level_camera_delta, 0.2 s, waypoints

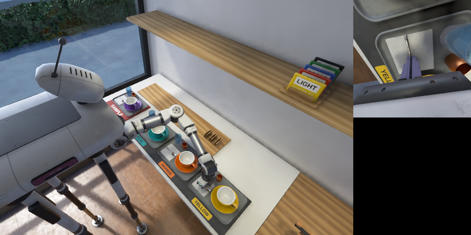R 180 1089 467, 0 100 0, 75 0 66, 3. Base. Camera 1123, 1 72 69, 100 -1 0

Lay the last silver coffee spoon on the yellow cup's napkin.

R500500500500501501540 B500500500
